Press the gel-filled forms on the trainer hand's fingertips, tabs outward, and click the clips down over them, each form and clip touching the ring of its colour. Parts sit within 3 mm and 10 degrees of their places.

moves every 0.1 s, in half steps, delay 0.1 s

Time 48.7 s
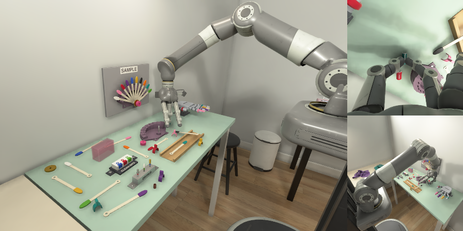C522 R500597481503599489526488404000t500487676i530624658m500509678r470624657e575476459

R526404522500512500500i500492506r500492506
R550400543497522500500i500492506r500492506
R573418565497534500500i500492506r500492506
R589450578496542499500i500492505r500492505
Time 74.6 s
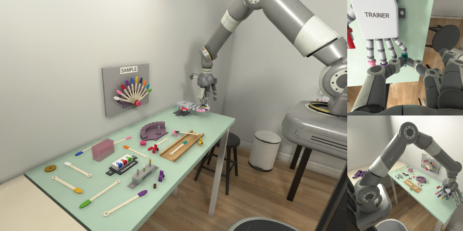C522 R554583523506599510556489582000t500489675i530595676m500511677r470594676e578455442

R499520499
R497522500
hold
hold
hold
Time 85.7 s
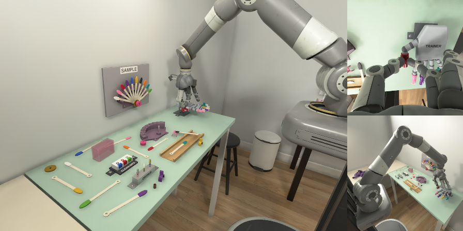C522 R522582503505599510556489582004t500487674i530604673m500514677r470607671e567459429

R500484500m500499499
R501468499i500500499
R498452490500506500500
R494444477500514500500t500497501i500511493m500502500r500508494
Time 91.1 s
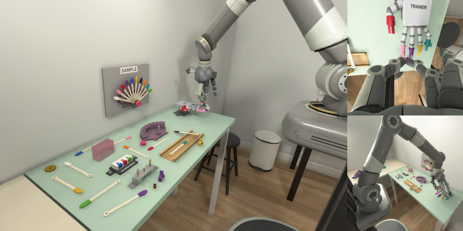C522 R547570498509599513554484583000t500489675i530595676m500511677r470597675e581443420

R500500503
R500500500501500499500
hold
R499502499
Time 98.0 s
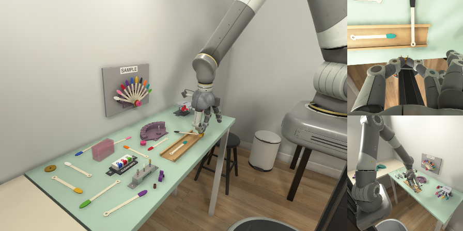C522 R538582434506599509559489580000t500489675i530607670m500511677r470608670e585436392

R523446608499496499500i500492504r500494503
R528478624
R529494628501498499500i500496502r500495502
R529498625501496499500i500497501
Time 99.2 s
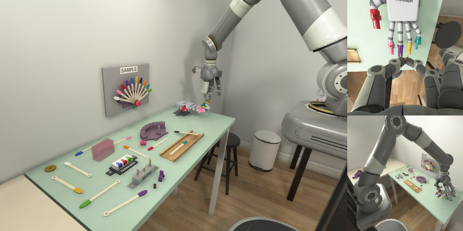C522 R555570508507599509553489584000t500489675i530595676m500511677r470596676e584444429

R502498510
hold
hold
hold
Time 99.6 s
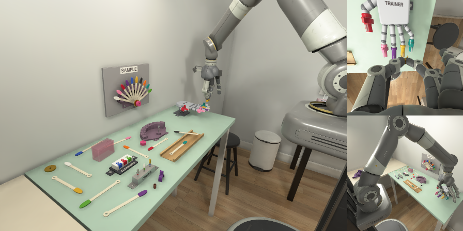C522 R556570512506599509553489584000t500489675i530595676m500511677r470596676e584445431

R493518502500498500500
R487536504
R489544506500498500500
R493540504500498500500
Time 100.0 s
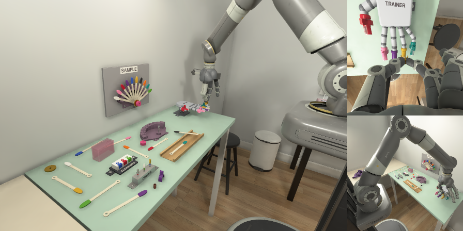C522 R554575513506599509553489584000t500489675i530595676m500511677r470596676e582447433

R499532501
R500524500
R499514499
R499510501
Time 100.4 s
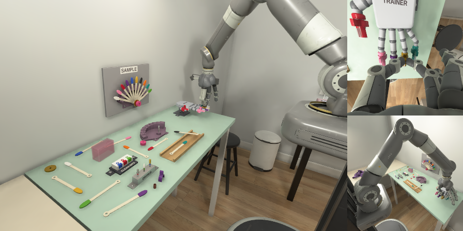C522 R554582513506599509552489585000t500489675i530595676m500511677r470596676e579451436

R499516501
R499522501
R500526500
R500526500
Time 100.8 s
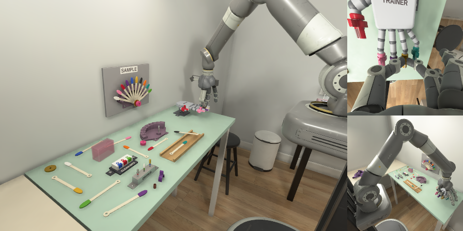C522 R554583513506599510552489585000t500489675i530595676m500511677r470596676e578452436

R500526500
hold
hold
R501510501t500512495m500479491
R501498501t500499500m500499500
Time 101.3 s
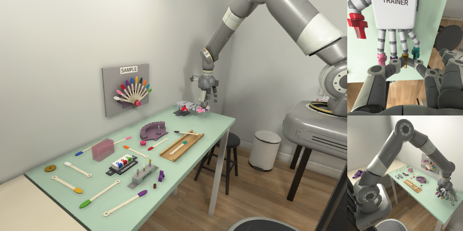C522 R554583513506599510552489585000t500490674i530595676m500512677r470596676e578452436

R501498501t500499500m500501500
Rt500498500m500502500
Rt500498499m500502499
R499496501
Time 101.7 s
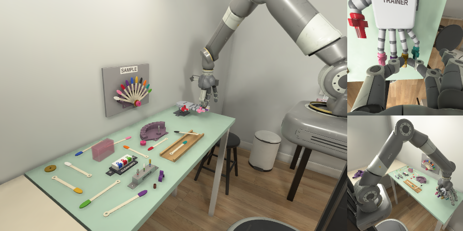C522 R554583513506599509552489585004t500487675i530595676m500514678r470596676e579452436

R500486500
R500470500
R498450493
R493440482t500498501i500512494m500501501r500512494
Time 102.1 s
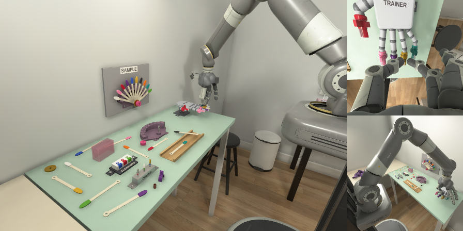C522 R554578513506599509552489585006t500486674i530595676m500515677r470596676e580450435

R482458455500498500500t500497502i500520489r500517491
R472482428499496499500t500496502i500520488m500501501r500517490
R463496403500496497500i500517488r500516489
R457498389500494500500i500512491r500513490
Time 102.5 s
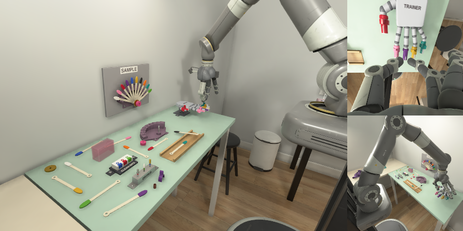C522 R550571504506599509551489586009t500484675i530612667m500516678r470610668e583444426

R455500382500494500500t500498500i500508493r500510492
R455500382499494499500i500504496
R454502381499494499500t500499500i500501499
R454500383500494500500i500505496
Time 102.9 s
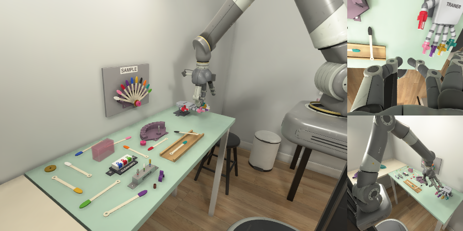C522 R539570475506599510546488588012t500481676i530620661m500516678r470623658e584439412

R454500383500494500500i500505496r500501499
R455500382497496500500
R455502382497494500500
R457502383
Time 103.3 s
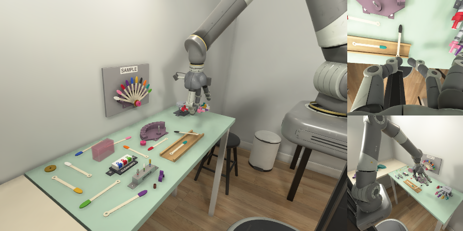C522 R529570449505599510543488590012t500481676i530624658m500516678r470624657e585436400

R454500383500494500500
R454500383500494500500
R455500382497494500500
R454500383499494501500
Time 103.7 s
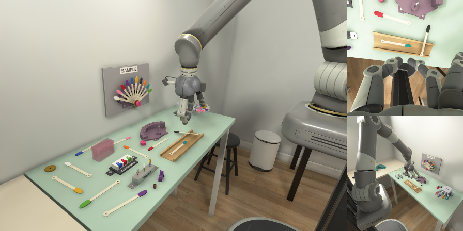C522 R519571422505599511539488591012t500481676i530623658m500516678r470625657e585437389

R456500385500494500500
R455500382500494500500
R455506382499494501500
R456516385499494501500
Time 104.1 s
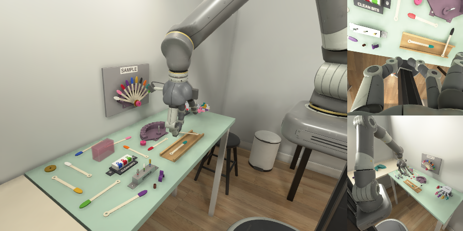C522 R508571396504599511535488593012t500481676i530623658m500516678r470625657e582440379

R461534399
R467548416497496500500
R479542447
R490526476499498501500
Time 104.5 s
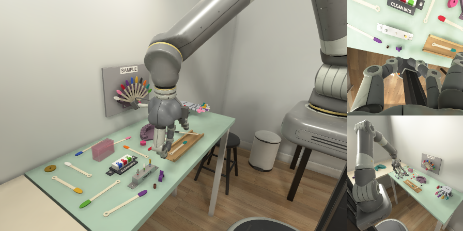C522 R500579375505599511532488594012t500481676i530623658m500516678r470625657e576448369

R498512493
hold
hold
hold
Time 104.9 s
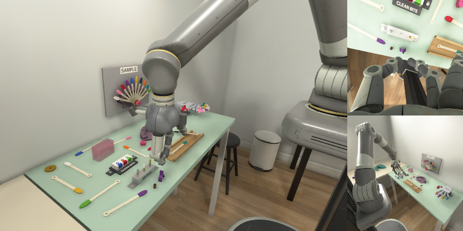C522 R500581373504599511531489594012t500481676i530623658m500516678r470625657e574450367

hold
hold
R496522501
R493544502
R493554502
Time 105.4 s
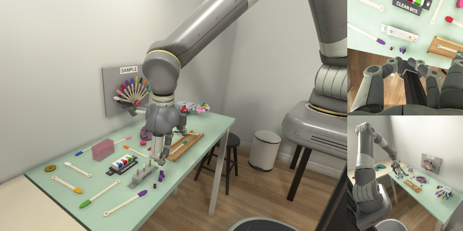C522 R499582373504599511531489594012t500481676i530623658m500516678r470625657e573451367

R497550503
R500536503
R500520500
R501508499
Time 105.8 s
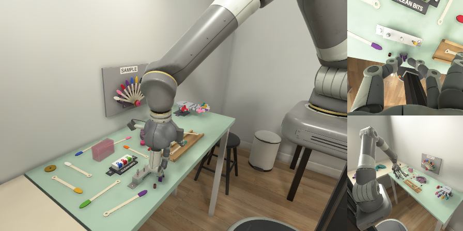C522 R498594373504599511531489594012t500481676i530623658m500516678r470625657e567457366

R501502499
R500500500
hold
Rt500504500m500496500
Rm500495500
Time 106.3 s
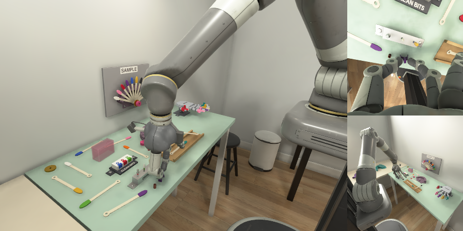C522 R498595373504599511531489594012t500481676i530623658m500516678r470625657e567457365

Rt500505500m500495500
Rt500505500m500495500
Rm500494500
Rt500508497i500499500m500486494r500497502
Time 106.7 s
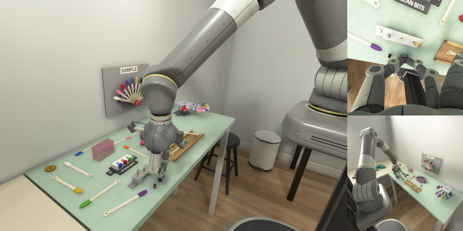C522 R498595373504599511531489594003t500486676i530623658m500512679r470625657e567457365

Rt500517491i500496503m500472484r500493506
Rt500525486i500493506m500462475r500493506
R500498500i500493505m500464477r500492506
R500486500t500525487i500495504m500462476r500492506
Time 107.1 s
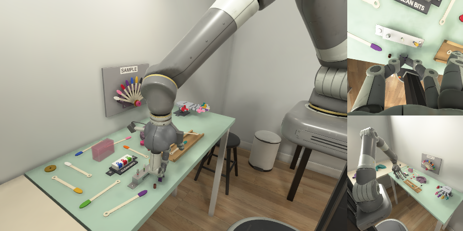C522 R498595373504599511531489594000t500487675i530616664m500510678r470619661e567457365

R501468501i500495504r500492506
R506436508i500493504r500492505
R509410520i500496502r500492505
R521404551500502500500i500497502r500492505
